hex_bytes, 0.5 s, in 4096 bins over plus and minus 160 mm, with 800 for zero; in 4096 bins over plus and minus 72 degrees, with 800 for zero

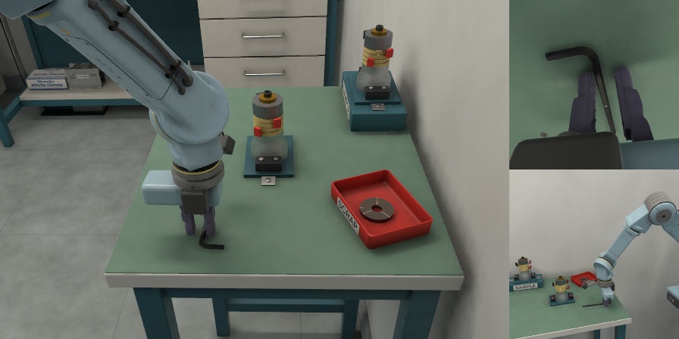R -90 490 527, 1 100 -1, -99 1 11, 18. Camera 504, -2 60 80, 100 4 0

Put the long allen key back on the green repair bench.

8127F66E780080080031C
